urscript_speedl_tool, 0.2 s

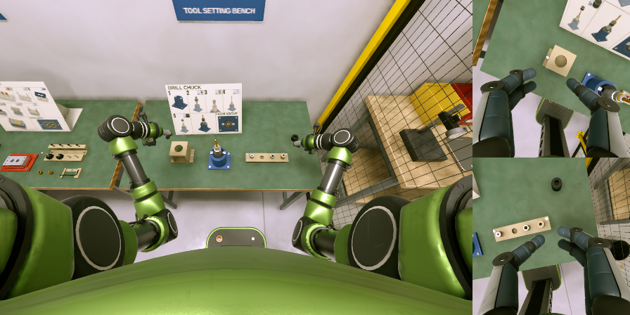R 317 733 424, 3 92 39, 99 3 -14, 20, tips 0 -19 145, 12 18 147, -12 18 147. L -339 673 426, -11 94 32, 94 -1 34, 47, tips 0 33 146, 12 -31 146, -12 -31 147. Base. Head 0 63. Camera 1809, 0 89 45, 100 0 0

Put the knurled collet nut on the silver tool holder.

speedl(in_tool([0.011, 0.046, 0.002, -0.04, -0.12, 0.05]), a=5) # right
rq_move(216) # right
set_thumb([0.000, 0.000, 0.000]) # right
set_index([0.000, 0.000, 0.000]) # right
set_middle([0.000, 0.000, 0.000]) # right
speedl(in_tool([0.000, 0.000, 0.000, 0.00, 0.00, 0.00]), a=5) # left
rq_move(160) # left
set_thumb([0.000, 0.000, 0.000]) # left
set_index([0.000, 0.000, 0.000]) # left
set_middle([0.000, 0.000, 0.000]) # left
set_base([0.000, 0.000, 0.00])
set_head([0.00, 0.00])
